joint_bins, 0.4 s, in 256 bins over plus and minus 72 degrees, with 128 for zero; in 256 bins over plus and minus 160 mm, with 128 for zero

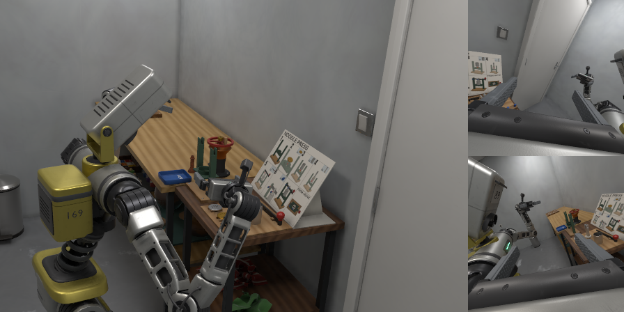R joints 7 50 48 124 -40 86 -17, 275 -270 1195, 25 97 -7, 95 -26 -15, 110. L joints 46 39 24 130 -75 86 15, 335 200 1262, 48 -87 -7, -86 -49 16, 110. Torso joints 380. Base. Camera -467 -1355 1746, 55 76 -34, 82 -57 7

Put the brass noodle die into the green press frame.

128 128 128 128 128 128 128 255 128 128 128 128 128 128 128 255 128 128 128 110
